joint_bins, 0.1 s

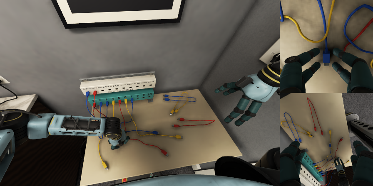R joints 70 117 -53 135 117 -90 -137, 283 -369 1120, 6 17 -98, -93 36 1, 112, tips 19 -66 131, 19 66 131, -19 66 131, -19 -66 131. L joints 70 30 -114 114 58 -68 -153, 312 71 800, 1 0 -100, 38 -92 0, 27, tips 18 21 131, 19 -22 131, -19 -22 131, -19 22 131. Torso joints 753. Base. Camera 128 -14 1448, 63 -11 -77, -17 -99 0

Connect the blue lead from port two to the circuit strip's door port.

128 128 128 128 128 128 128 255 128 128 128 128 128 128 128 128 128 128 128 128 129 129 128 126 130 129 125 61 128 128 128 128 128 128 128 128 128 128 128 128 128 128 128 128
